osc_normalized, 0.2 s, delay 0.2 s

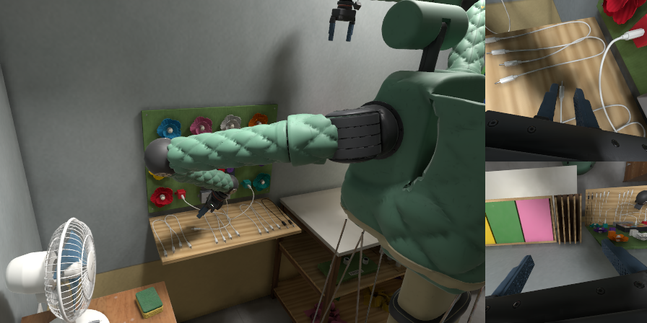R 660 -338 883, 0 0 -100, 0 100 0, 110. L 763 315 94, 39 47 -79, 77 -64 0, 26. Base. Camera -402 910 906, 76 -53 -38, -56 -83 5

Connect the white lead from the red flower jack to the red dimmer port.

[0.000, 0.000, 0.000, 0.000, 0.000, 0.000, -1.00, 0.002, 0.004, -0.076, -0.001, 0.003, 0.026, 0.52, 0.000, 0.000, 0.000]
